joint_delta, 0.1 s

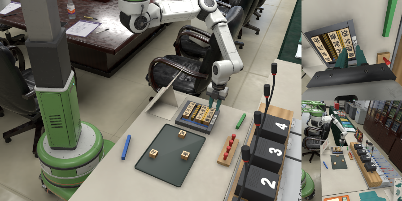R joints -31 93 124 100 -87 -57 48, 736 -98 93, -1 0 -100, 90 -44 -1, 27. Torso joints 482. Base. Camera 429 -1313 1042, -1 80 -61, 100 3 3

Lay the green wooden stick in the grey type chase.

R528478480364443480631500 B500500500
